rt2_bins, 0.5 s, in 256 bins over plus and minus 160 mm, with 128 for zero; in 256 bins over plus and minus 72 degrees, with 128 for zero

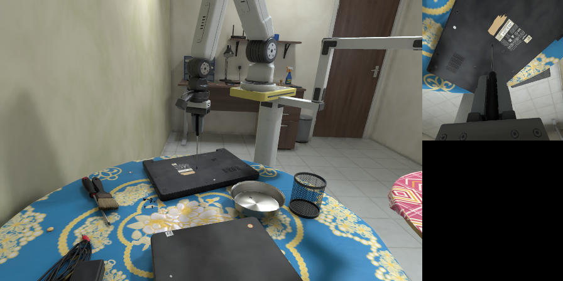R 415 -14 170, 0 1 -100, 43 -90 -1, 11. Camera 924 524 401, -69 -64 -34, -69 72 4

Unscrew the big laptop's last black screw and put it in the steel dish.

0 128 128 125 128 128 128 255
